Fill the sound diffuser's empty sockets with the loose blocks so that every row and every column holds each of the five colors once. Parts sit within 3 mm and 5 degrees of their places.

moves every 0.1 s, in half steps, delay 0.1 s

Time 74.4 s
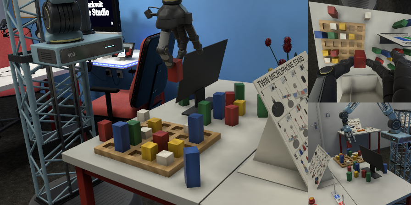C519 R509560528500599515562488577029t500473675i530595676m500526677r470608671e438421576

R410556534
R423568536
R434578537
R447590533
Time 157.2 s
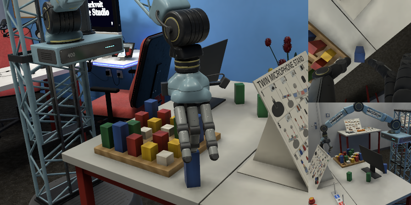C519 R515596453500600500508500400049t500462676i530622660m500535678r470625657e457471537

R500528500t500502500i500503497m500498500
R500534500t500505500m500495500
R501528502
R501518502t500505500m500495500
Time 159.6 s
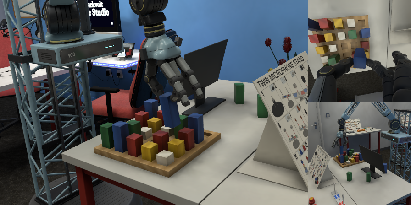C519 R502581501513599499569490429029t500473675i530600675m500525678r470600674e434432559

R493568525501484496500i500497501r500498501
R498556513501490498500
R499536504502494499500
R498516501i500498501r500498500
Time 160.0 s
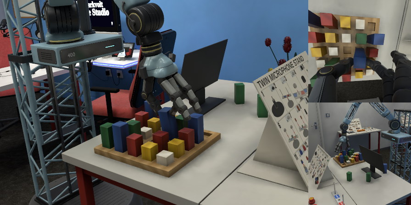C519 R501594506515599501577489437029t500473675i530596676m500525678r470598675e433436553

hold
hold
R500500500r500498501
hold
R504504501
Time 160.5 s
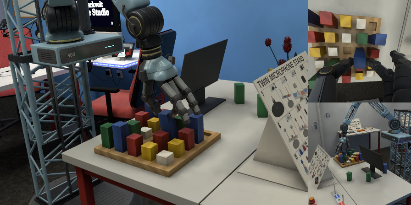C519 R501596506515599501577489437029t500473675i530595677m500525678r470596676e433438551

R509508501502500499500
R507510502
R501508502
R498504501
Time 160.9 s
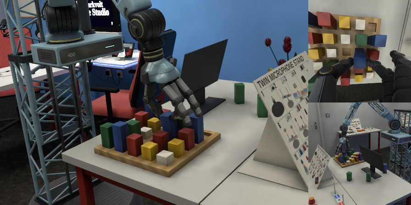C519 R502597506515599502577490437029t500473675i530595677m500525678r470594676e434439550

R496504499
R491504499
R489502499
R500502500500500506500
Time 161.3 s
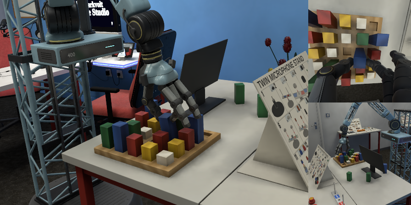C519 R501598506515599502577490437029t500473675i530595677m500525678r470594676e434440550

R511504501498500513500
R518508505499500517500
R518510503499500517500
R515510500498500513500
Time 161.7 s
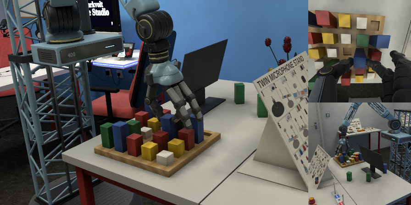C519 R503600506506600501578496437029t500473675i530595677m500525677r470594676e440440552

R513510500497500509500
R507504502
hold
R500500500
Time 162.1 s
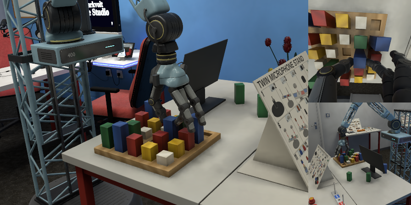C519 R505601506501600500578500437029t500473675i530595677m500525678r470594676e448442554

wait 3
Rt500511496m500482494
Rt500499500m500499500
Rm500501500
hold
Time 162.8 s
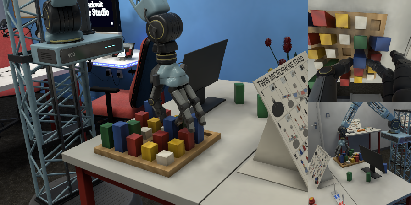C519 R505601506501600500578499437033t500471675i530595677m500527678r470594676e448442554

R500500500501500502500t500499500
Rm500500499
Rt500495500i500502499m500504500r500502499
Rt500494500i500516491m500506500r500515492
Ri500519489r500520489
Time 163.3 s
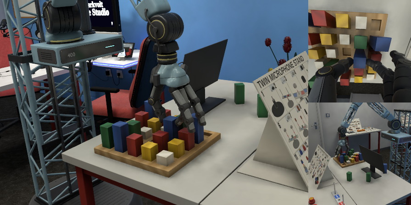C519 R505601506500600500578500437036t500469676i530595676m500528678r470594676e448443554

R500500500t500498500i500519488m500502500r500522486
R500490500i500516489r500516489
R501474502i500512491r500511491
R516458510500502500500t500497500m500503500
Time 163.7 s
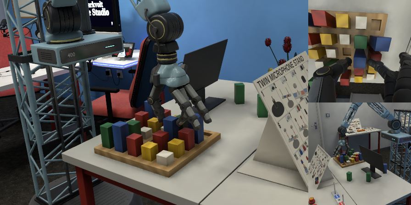C519 R505601506500600500578500437045t500465676i530616664m500533678r470618663e448442554

R539452526500508500500i500503497r500503497
R561458542500514500500i500501499r500503497
R577468554500518500500i500501499m500501500r500503497
R581478559502518499500i500504496r500503497
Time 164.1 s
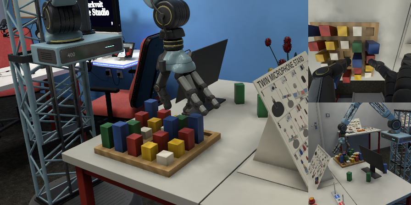C519 R512591511500600500574500433049t500463676i530622659m500535678r470620661e450437561

R584484562500520500500i500504497r500503497
R581488567500520500500r500503497
R580492572500520500500i500502498r500506495
R577496573500520500500e545506537
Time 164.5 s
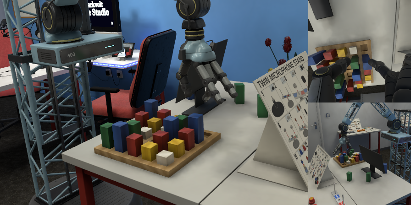C519 R530587525500600500563500423050t500462676i530624658m500536678r470618663e460437570

R575498573500520500500
R571498576500520500500
R568502580500520500500
R567504582499520498500
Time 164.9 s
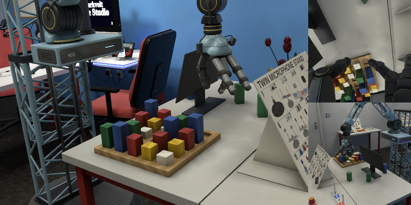C519 R546587541500600500550500414050t500462676i530625657m500536678r470624658e470438579

R565504583499520498500
R562506586500520500500
R559508589500520500500
R555508590500520500500
